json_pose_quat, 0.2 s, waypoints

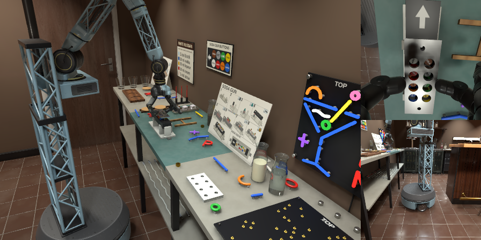R 462 -319 1013, 2 0 -100, 97 -23 2, 45, tips 0 -36 158, 30 102 174, 0 32 160, -30 107 171. Base. Camera -291 -1566 1554, 54 76 -37, 81 -58 0
{"arm": {"position": [0.462, -0.319, 1.013], "rotation": [0.004, 0.785, 0.620, 0.008], "gripper": 0.045, "thumb": [0.000, -0.036, 0.158], "index": [0.030, 0.102, 0.174], "middle": [0.000, 0.032, 0.160], "ring": [-0.030, 0.107, 0.171]}, "base": [0.000, 0.000, 0.000]}

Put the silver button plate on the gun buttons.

{"arm": {"position": [0.462, -0.318, 1.011], "gripper": 0.030, "thumb": [0.000, -0.026, 0.154], "index": [0.030, 0.108, 0.170], "middle": [0.000, 0.016, 0.154], "ring": [-0.030, 0.109, 0.170]}}
